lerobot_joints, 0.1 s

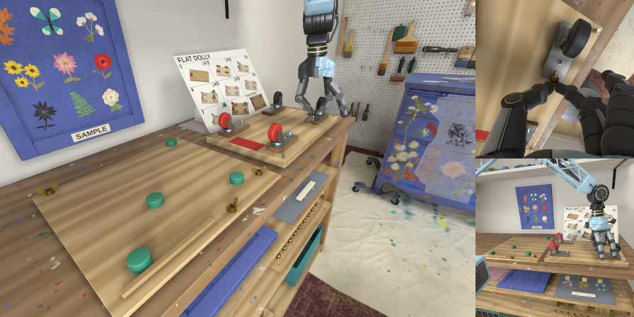R joints 18 51 -46 100 41 49 88, 482 -504 81, -7 -5 -100, -98 -18 8, 0, tips 0 -13 175, 30 95 176, 0 8 177, -30 94 176. Torso joints 497. Base. Camera 357 304 321, 42 -77 -48, -89 -46 -4
{"j1.pos": 17.6, "j2.pos": 50.6, "j3.pos": -46.1, "j4.pos": 100.1, "j5.pos": 41.0, "j6.pos": 49.5, "j7.pos": 88.0, "grip.pos": 0, "thumb_x.pos": 0.0, "thumb_y.pos": -12.9, "thumb_z.pos": 175.0, "index_x.pos": 30.3, "index_y.pos": 94.6, "index_z.pos": 176.0, "middle_x.pos": 0.0, "middle_y.pos": 8.2, "middle_z.pos": 177.4, "ring_x.pos": -30.3, "ring_y.pos": 94.3, "ring_z.pos": 176.3, "t1.pos": 497.3, "forward.pos": 0.0, "left.pos": 0.0, "turn_left.pos": 0.0}

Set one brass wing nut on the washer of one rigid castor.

{"j1.pos": 17.8, "j2.pos": 50.8, "j3.pos": -45.8, "j4.pos": 100.2, "j5.pos": 41.3, "j6.pos": 49.1, "j7.pos": 87.9, "grip.pos": 0, "thumb_x.pos": 0.0, "thumb_y.pos": -3.2, "thumb_z.pos": 171.1, "index_x.pos": 30.3, "index_y.pos": 94.5, "index_z.pos": 176.0, "middle_x.pos": 0.0, "middle_y.pos": -7.4, "middle_z.pos": 169.8, "ring_x.pos": -30.3, "ring_y.pos": 94.2, "ring_z.pos": 176.3, "t1.pos": 497.3, "forward.pos": 0.0, "left.pos": 0.0, "turn_left.pos": 0.0}
